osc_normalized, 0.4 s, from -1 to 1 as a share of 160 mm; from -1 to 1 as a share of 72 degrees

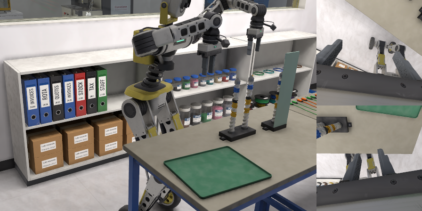R 384 -223 334, 0 1 -100, -12 -99 -1, 36. L 378 317 332, 0 0 -100, 0 -100 0, 110. Base. Camera 1030 -1572 741, -51 78 -36, 83 56 4

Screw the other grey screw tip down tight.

[-0.082, -0.158, 0.003, -0.002, 0.004, 0.061, 0.34, 0.000, 0.000, 0.000, 0.000, 0.000, 0.000, -1.00, 0.000, 0.000, 0.000]
